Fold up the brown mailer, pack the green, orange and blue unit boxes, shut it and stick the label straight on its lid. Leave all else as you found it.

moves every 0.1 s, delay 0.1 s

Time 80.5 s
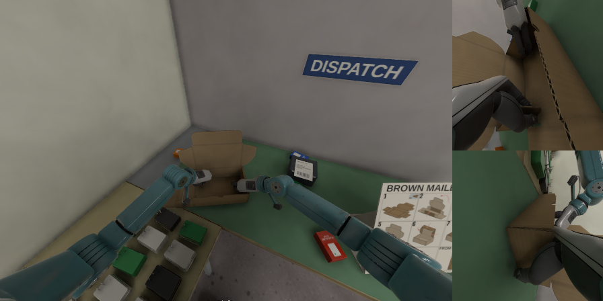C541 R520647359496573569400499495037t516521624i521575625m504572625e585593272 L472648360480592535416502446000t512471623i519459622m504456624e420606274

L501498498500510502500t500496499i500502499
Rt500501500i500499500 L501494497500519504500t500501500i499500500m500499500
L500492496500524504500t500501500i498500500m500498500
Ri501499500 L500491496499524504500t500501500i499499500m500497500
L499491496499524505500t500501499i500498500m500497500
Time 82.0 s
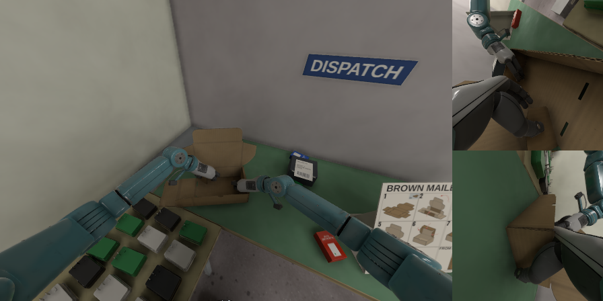C541 R520647359496572569400499494036t515522625i521574626m504572625e585593272 L479640364496590544401492508041t517487624i521431626m504431626e419594289

Ri500500499 L502501505500499499500t498497500
Lt498496500
Ri500501500 Lt498496500
hold
Lt498497500
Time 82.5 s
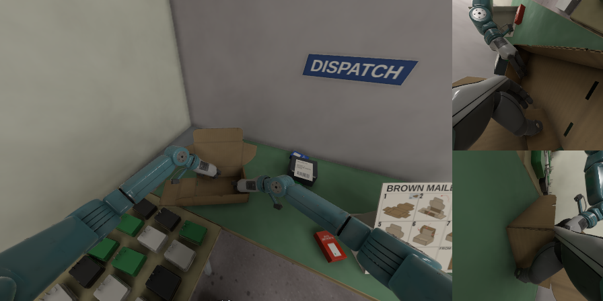C541 R520647359496572569400499495036t515522625i521574625m504572625e585593272 L480640365496590544401493507038t516484624i521431626m504431626e420594289

L501500501
hold
Ri500502501 L501500501
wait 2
Ri500502500 Lt498499500
R503508499t500505500i500494500m500495500 L494497492500503501500t498503500i500498500m500497500
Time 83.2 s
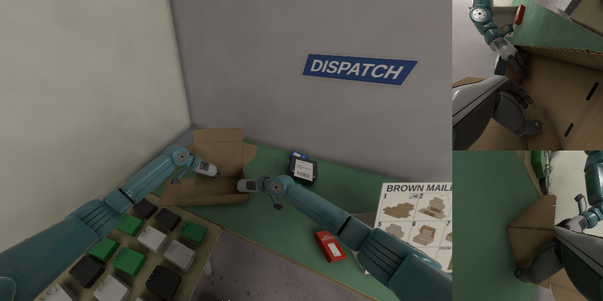C541 R520647359496572569400499494036t515522625i521574626m504572625e585593272 L480640365496590544401493507037t515483624i521431626m504431626e420594289

R503501500503497500500 L482490475500507504500
R503498500503496500500t500505500m500495500 L473480465499504501500t499504500
R502498500t500505500i500494500m500495500 L473471466498494494500t500502500e460501471
R501500500502499500500t500505500i500494500m500495500 L476471472497487487500t501499500
Rt500505500i500494500m500495500 L479478479494485480500t501497500
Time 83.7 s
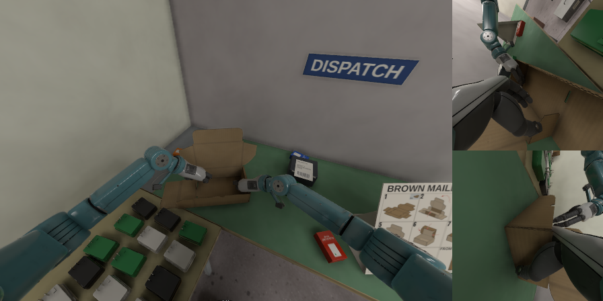C541 R520646358493571570400500491020t515529625i521565626m504564625e586593272 L469628349501591542400500503042t514486625i521429626m504428626e402594277

Rt500504500i500493500m500495500 L481484484492487475500t501496500
Rt499500500i500494500m500495500 L482488487491489473500t501495500
Rt500499500i500493500m500495500 L483490488492489473500t501495500
Ri500493500m500495500 L484491488492489473500
Ri500493500m500495500 L484491488492490473500
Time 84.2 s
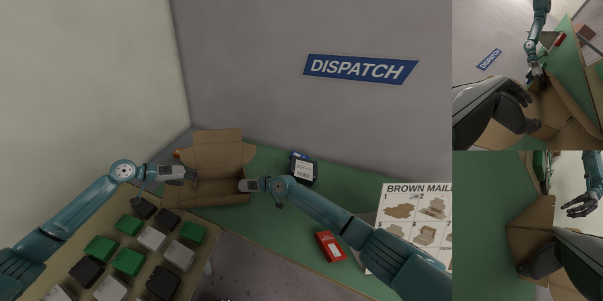C541 R520646358493571570400500491011t515530625i521555626m504556626e586593272 L461621341536587533413544478036t515479625i521429626m504428626e392596259

R500500500m500494499 L484492488492490473500
R502500498500501500500t500508498i500494498m500498499 L489496488493493479500
R506501494500503500500t502521493i499488494m500496497 L498501489497499490500
R508501490500504500500t503531487i498482490m500493495 L506505491500504497500
R509500489500504500500t504532486i498480489m501492495e514501490 L508506491501506500500
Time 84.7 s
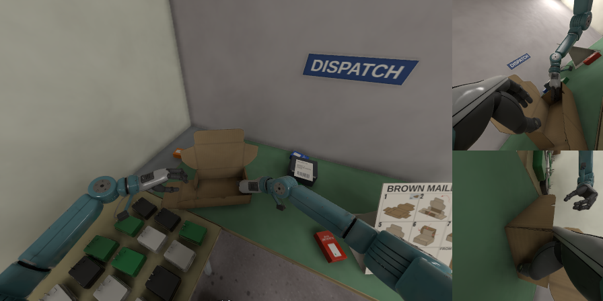C541 R522646356496571570400500495004t515533624i521551625m504553624e588594269 L458619335558576529431565468036t515479625i521429626m504428626e393601248

R509500489501504500500i498479490m501491496e513502490 L508506491501506501500
R509500489501505500500 L507506491500506501500
R509500489500505500500 L507506491500506500500
R509500490500504500500i499479489m500491495 L507505490501505500500
R509500490500504500500 L507505491501505501500
